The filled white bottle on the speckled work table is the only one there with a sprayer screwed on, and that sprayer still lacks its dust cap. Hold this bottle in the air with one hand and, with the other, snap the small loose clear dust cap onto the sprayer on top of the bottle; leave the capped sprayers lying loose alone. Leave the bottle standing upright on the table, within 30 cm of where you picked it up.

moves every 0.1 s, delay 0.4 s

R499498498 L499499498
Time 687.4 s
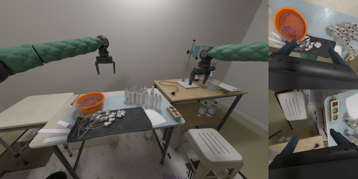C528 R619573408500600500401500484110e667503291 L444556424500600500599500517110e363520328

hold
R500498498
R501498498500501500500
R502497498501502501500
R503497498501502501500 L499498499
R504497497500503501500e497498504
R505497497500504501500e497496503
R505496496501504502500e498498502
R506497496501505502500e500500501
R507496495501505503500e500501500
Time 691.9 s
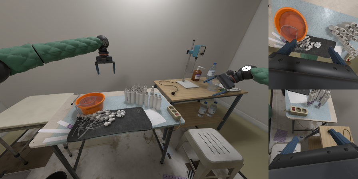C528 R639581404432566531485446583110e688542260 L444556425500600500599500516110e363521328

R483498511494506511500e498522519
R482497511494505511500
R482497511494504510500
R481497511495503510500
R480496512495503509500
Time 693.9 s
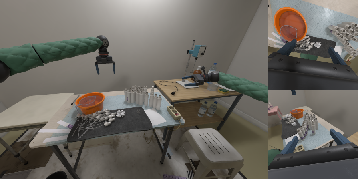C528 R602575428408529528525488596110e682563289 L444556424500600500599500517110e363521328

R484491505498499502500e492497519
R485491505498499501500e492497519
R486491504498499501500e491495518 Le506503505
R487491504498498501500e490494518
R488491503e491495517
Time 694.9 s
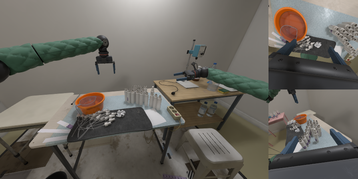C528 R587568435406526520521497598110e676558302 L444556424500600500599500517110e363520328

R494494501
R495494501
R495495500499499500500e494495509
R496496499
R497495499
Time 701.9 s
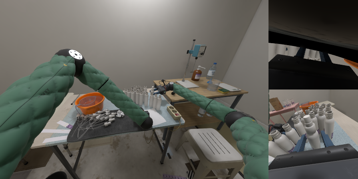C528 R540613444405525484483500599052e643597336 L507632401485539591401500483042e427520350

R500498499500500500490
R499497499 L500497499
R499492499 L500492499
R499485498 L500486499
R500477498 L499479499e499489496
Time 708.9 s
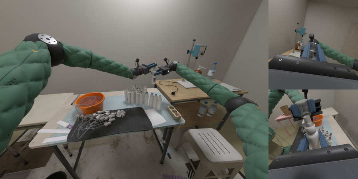C528 R540564443406526476476500597034e641578343 L544542444590471532534499406020e412507343

L501502499
L500502499
L499501498
L498500498
L497499497
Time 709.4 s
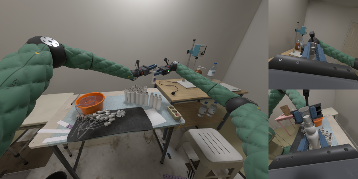C528 R540564443406526476476500597034e641578343 L545545444590471533534499406020e412509343

L496499497501500499500e507507504
L495500497
L496499498501500497500
L497499498502500495500
L498500499503500493500
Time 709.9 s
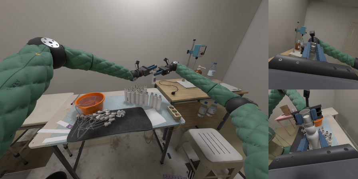C528 R540564443406526476476500597034e641578343 L545546444590471533534499406020e412510344

L499501499502500493500
L499500499501500496500
L499499498501500498500
L499497498
hold
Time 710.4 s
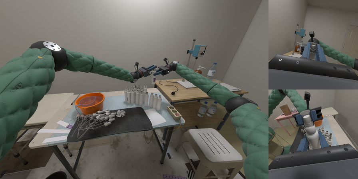C528 R539564443406526476475500597034e641578343 L544546444588464531534500406020e411514345

L499498499500500500510
L499498499500500500509
hold
hold
hold
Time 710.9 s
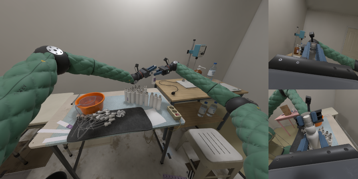C528 R540564443406526476476500597034e641578343 L544547444586460531534500406020e411517346

L499496498
L499495498500500500471
hold
L499497499
hold
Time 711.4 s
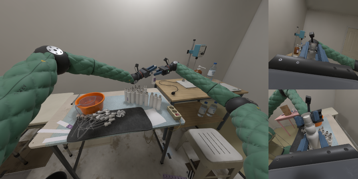C528 R540564443406526476476500597034e641578343 L544547444586460531534500406029e411517346

hold
L499501498
L499504498
L499506499
L500506499
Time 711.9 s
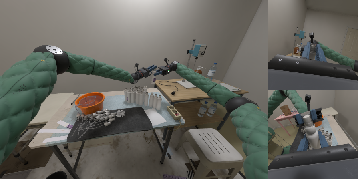C528 R540564443406526476476500597034e641578343 L544546444586460531533500406020e411516346

hold
hold
L499500498
L499497498
L499497498
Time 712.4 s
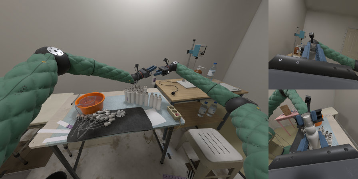C528 R540565443406526476476501597034e641578343 L544547444586459531533500406020e411518347

hold
hold
L499503499
L499506499
L499508499e509511505
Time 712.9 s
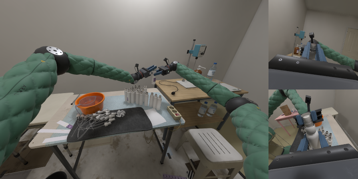C528 R540564443406526476476500597034e641578343 L544546444586460531533500406020e411517346

L499509498e510510505
hold
L500505498
L500500498
L500497498
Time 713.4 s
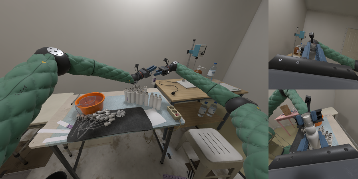C528 R540565443406526476476501597034e641578343 L544547444586459531533500406020e411518347

L500497498
hold
R499498499 L499500499
hold
L499500499500500500525
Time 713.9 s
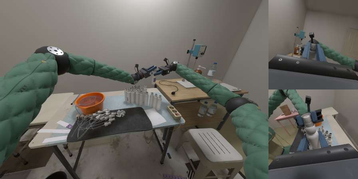C528 R540564443406526476476500597034e641578343 L544547444586459531534500406020e412517346

hold
hold
hold
L498498497
L491497495
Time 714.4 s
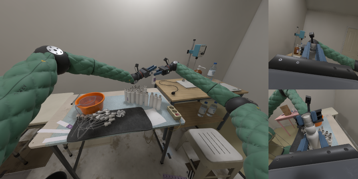C528 R540564443406526476476500597034e641578343 L544547444586460531533500406020e412517346

R499500498 L481495492
R499507498501501500500 L467493488e480496494
R499518499501502500500 L460492484e474493491
R500535500500503501500 L464492485e477496492
R500551500500504501500 L475495489e485501496
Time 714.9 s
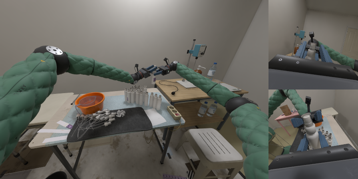C528 R540564443406526476476500597034e641578343 L543547443586460531533500406045e410517346

R500563500500504501500 L488498494
R500563500500503501500 L496499498
R499560499499502500500e494525498
R499553499500502500500
R499539498
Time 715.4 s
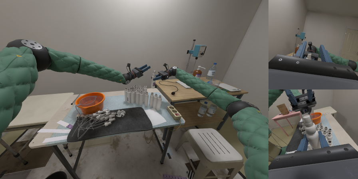C528 R540578443405525480479500598034e644584340 L527544438586460531534500406045e397511341

R499527498 L499497498
R500513499
R500506500
hold
R499499499
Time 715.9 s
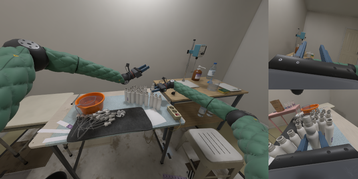C528 R540608443404524484483500599034e644596336 L526544438586460531534500406045e395511340

hold
hold
R500498499500500500518
hold
hold
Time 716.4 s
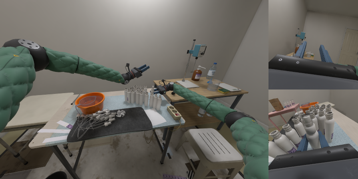C528 R540612443404524484483500599034e643598336 L526544438586460531533500406045e395511340

hold
R500498499
R508495500
R518491502
R530486504
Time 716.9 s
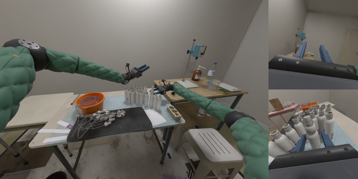C528 R540612443404524484483500599052e643598336 L526544438586460531533500406045e395511340

R536482505e499501500
R541474506e499499501
R539468506
R531469505
R522475503
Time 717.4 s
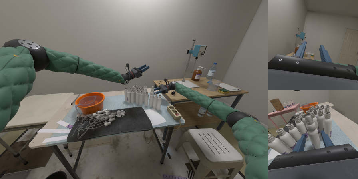C528 R547610444404524484483500599052e645596335 L526544438586460531533500406045e395511340

R512485501
hold
hold
hold
hold
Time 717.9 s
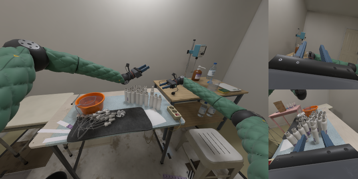C528 R565597448404524484484500599052e648592333 L526545438586460531533500406045e395512340

hold
hold
hold
hold
hold
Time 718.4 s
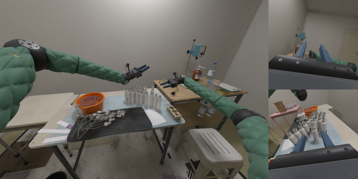C528 R566596448404524484483500599052e648592333 L526545438586460531533500406045e395512340

hold
hold
hold
hold
hold
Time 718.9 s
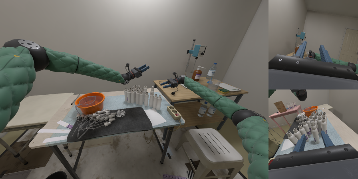C528 R566596448404524484483500599052e648592333 L526544438586460531533500406045e395512340

done
